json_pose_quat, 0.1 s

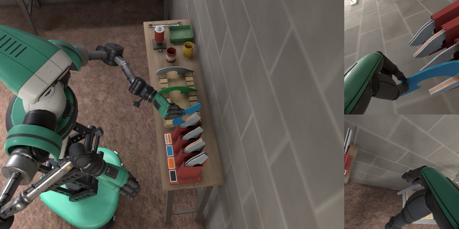R 368 -332 1248, 0 0 -100, 98 -21 0, 96, tips 15 -12 123, 21 106 124, 4 106 125, -13 107 122, -28 104 102. L 570 51 1115, 92 18 -35, -21 97 -7, 0, tips 15 -39 124, 17 -53 126, 6 -45 63, -10 -42 56, -22 -42 51. Base. Camera 524 -739 2384, 0 52 -85, 100 5 4
{"right": {"position": [0.368, -0.332, 1.248], "rotation": [0.001, 0.777, 0.629, 0.000], "gripper": 0.096, "thumb": [0.015, -0.012, 0.123], "index": [0.021, 0.106, 0.124], "middle": [0.004, 0.106, 0.125], "ring": [-0.013, 0.107, 0.122], "little": [-0.028, 0.104, 0.102]}, "left": {"position": [0.570, 0.051, 1.115], "rotation": [0.569, -0.107, 0.814, 0.033], "gripper": 0.000, "thumb": [0.015, -0.039, 0.124], "index": [0.017, -0.053, 0.126], "middle": [0.006, -0.045, 0.063], "ring": [-0.010, -0.042, 0.056], "little": [-0.022, -0.042, 0.051]}, "base": [0.000, 0.000, 0.000]}

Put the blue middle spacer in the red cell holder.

{"right": {"position": [0.368, -0.331, 1.249]}, "left": {"position": [0.590, 0.039, 1.108], "rotation": [0.625, -0.108, 0.773, 0.035], "thumb": [0.016, -0.049, 0.121], "index": [0.019, -0.042, 0.122], "little": [-0.021, -0.041, 0.051]}}
